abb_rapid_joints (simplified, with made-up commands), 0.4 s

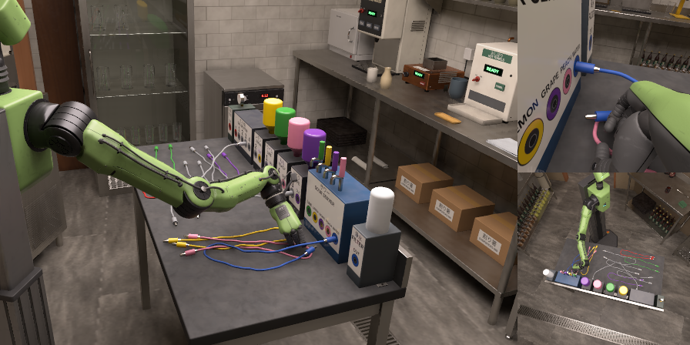R joints 22 48 53 -94 138, 372 -698 15, 18 -40 -90, -91 -41 0, 8, tips 18 31 106, 18 63 108, 6 43 74, -10 40 66. Torso joints 729. Base. Camera -915 -827 845, 89 19 -42, 22 -97 4
MoveAbsJ [22.4,48.0,53.3,-93.8,137.9], v10, fine, tool0;
g_MoveTo 7.5;
Set_thumb [17.6,30.7,106.5];
Set_index [17.7,63.2,107.9];
Set_middle [6.2,43.3,74.2];
Set_ring [-9.7,39.9,66.1];
Set_torso [729.1];
Set_base [0.0,0.0,0.0];

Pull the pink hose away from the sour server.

MoveAbsJ [22.6,47.2,49.7,-88.8,137.7], v50, fine, tool0;
g_MoveTo 7.8;
Set_thumb [17.6,30.4,106.4];
Set_index [17.4,63.0,108.0];
Set_middle [6.1,43.2,73.5];
Set_ring [-9.8,39.9,66.2];
